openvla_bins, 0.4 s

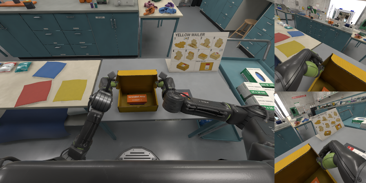R 115 -51 587, -48 -12 87, 78 -52 36, 0, tips 18 43 122, 17 58 124, 4 56 123, -12 51 120, -27 56 110. L -120 -50 587, 45 -12 88, 79 51 -34, 0, tips 20 -44 122, 23 -59 125, 4 -55 123, -12 -57 120, -27 -56 109. Base. Head 0 54. Camera 1430, 0 -59 -81

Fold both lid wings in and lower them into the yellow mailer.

121 130 128 131 133 135 0 127 128 128 128 129 129 128 129 129 128 127 128 128 128 128 136 129 128 132 123 119 0 128 129 129 128 129 128 128 128 128 128 129 128 128 128 128 128 128 128 128 128
